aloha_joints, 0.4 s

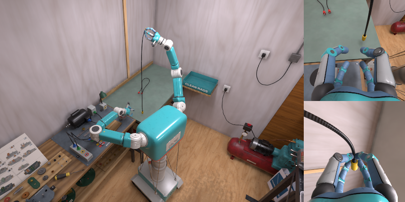R joints 140 57 -50 54 78 -47 46, 446 -212 1733, 80 44 41, -10 -58 81, 14, tips 0 -10 122, 9 0 123, 0 18 123, -18 0 124. L joints 82 55 -72 118 -85 35 -51, 420 2 991, 11 -79 -60, -66 -51 55, 42, tips 0 28 123, 28 0 123, 0 -28 123, -28 0 123. Torso joints 385. Base. Camera -575 797 2226, 51 -56 -65, -72 -70 4
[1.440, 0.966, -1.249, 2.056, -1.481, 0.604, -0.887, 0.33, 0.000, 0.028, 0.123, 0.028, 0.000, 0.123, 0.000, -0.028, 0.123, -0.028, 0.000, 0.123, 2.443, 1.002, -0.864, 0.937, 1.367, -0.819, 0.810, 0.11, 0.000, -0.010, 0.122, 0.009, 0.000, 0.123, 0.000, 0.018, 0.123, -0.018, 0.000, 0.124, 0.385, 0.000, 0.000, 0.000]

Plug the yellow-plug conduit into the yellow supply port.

[1.382, 0.888, -1.259, 2.012, -1.541, 0.512, -0.873, 0.33, 0.000, 0.028, 0.123, 0.028, 0.000, 0.123, 0.000, -0.028, 0.123, -0.028, 0.000, 0.123, 2.445, 0.961, -0.830, 0.887, 1.433, -0.837, 0.756, 0.00, 0.000, 0.013, 0.106, -0.020, 0.000, 0.097, 0.000, -0.019, 0.098, 0.019, 0.000, 0.098, 0.385, 0.000, 0.000, 0.000]
